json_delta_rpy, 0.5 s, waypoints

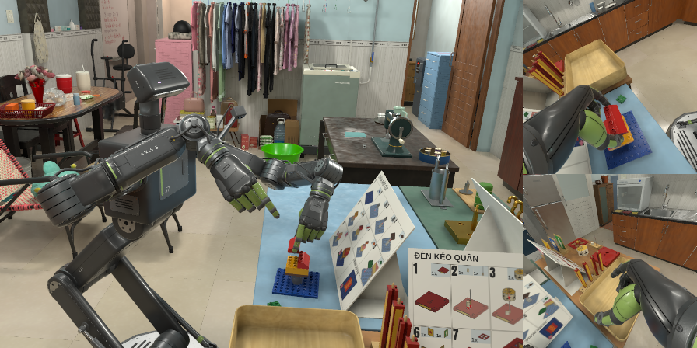R 526 -296 351, 50 41 -76, 64 -77 0, 54, tips 15 0 124, 14 94 125, 7 43 74, -10 40 66, -21 39 60. L 521 -47 137, -31 -8 -95, -26 97 0, 40, tips 15 -8 124, 15 -81 125, 6 -45 63, -10 -43 56, -22 -42 51. Base. Camera 850 -1145 739, -35 88 -33, 92 38 3

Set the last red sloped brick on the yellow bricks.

{"right": {"position": {"x": 0.0, "y": 0.4, "z": 0.2}, "rotation": {"roll": -0.1, "pitch": 0.0, "yaw": 0.0}, "thumb": {"thumb_x": 0.2, "thumb_y": 0.6, "thumb_z": 0.4}, "index": {"index_x": 0.1, "index_y": 0.4, "index_z": -0.2}, "middle": {"middle_x": 0.0, "middle_y": 0.0, "middle_z": -0.7}, "ring": {"ring_x": 0.0, "ring_y": 0.1, "ring_z": -0.5}, "little": {"little_x": 0.1, "little_y": -0.4, "little_z": -0.4}}, "left": {"position": {"x": -1.3, "y": -0.9, "z": -3.6}, "rotation": {"roll": 0.0, "pitch": 0.0, "yaw": -0.1}, "grip": 0.25, "thumb": {"thumb_x": 3.0, "thumb_y": -23.0, "thumb_z": -2.0}, "index": {"index_x": 1.6, "index_y": 23.1, "index_z": -4.0}, "middle": {"middle_x": 0.0, "middle_y": 0.8, "middle_z": 0.5}, "ring": {"ring_x": -0.4, "ring_y": 0.4, "ring_z": -0.5}, "little": {"little_x": 0.4, "little_y": 0.0, "little_z": 0.0}}, "base": {"forward": 0.2, "left": 0.0, "turn_left": 0.0}}
